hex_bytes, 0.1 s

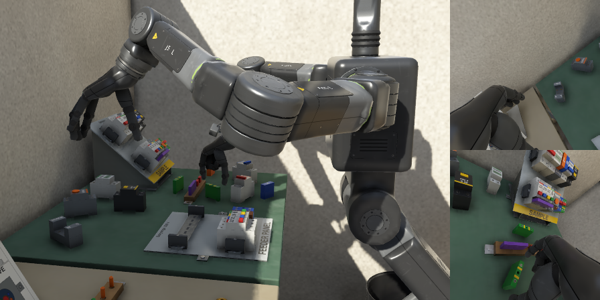R -30 388 1261, 0 100 0, -73 0 68, 48, tips 15 4 124, 15 90 126, 6 43 74, -10 40 66, -21 39 60. L -228 173 853, 0 100 0, 99 0 -16, 96, tips 15 12 123, 21 -106 124, 4 -106 125, -13 -107 122, -28 -104 102. Base. Camera 458, 0 23 97, 100 -1 0

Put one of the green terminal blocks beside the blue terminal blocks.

80080080080280C8057FF8008008008008008008008008008008008008008008007FB7FF802800800800000800800800800800800800800800800800800800800800800800800
